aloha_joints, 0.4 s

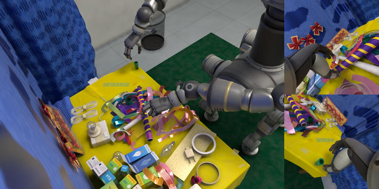R joints 0 61 1 108 36 -34 28, 518 -419 101, 0 0 -100, 100 0 0, 44, tips 13 11 104, 20 68 105, 5 67 105, -8 34 56, -18 33 50. L joints 64 15 -77 81 -31 -40 79, 669 -92 80, 42 -20 -88, -80 38 -47, 46, tips 12 -10 104, 20 -68 105, 5 -69 105, -8 -34 56, -18 -33 50. Torso joints 121. Camera 950 385 879, -30 -56 -77, -80 59 -11
[1.121, 0.262, -1.336, 1.419, -0.550, -0.692, 1.386, 0.57, 0.012, -0.010, 0.104, 0.020, -0.068, 0.105, 0.005, -0.069, 0.105, -0.008, -0.034, 0.056, -0.018, -0.033, 0.050, 0.003, 1.066, 0.023, 1.886, 0.626, -0.585, 0.490, 0.54, 0.013, 0.011, 0.104, 0.020, 0.068, 0.105, 0.005, 0.067, 0.105, -0.008, 0.034, 0.056, -0.018, 0.033, 0.050, 0.121]

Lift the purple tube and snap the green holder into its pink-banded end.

[1.104, 0.160, -1.291, 1.182, -0.683, -0.559, 1.487, 0.57, 0.012, -0.009, 0.104, 0.020, -0.068, 0.105, 0.005, -0.069, 0.105, -0.008, -0.034, 0.055, -0.018, -0.033, 0.050, 0.102, 0.991, -0.090, 1.762, 0.597, -0.511, 0.434, 0.54, 0.013, 0.011, 0.104, 0.020, 0.068, 0.105, 0.005, 0.068, 0.105, -0.008, 0.033, 0.056, -0.018, 0.033, 0.051, 0.121]
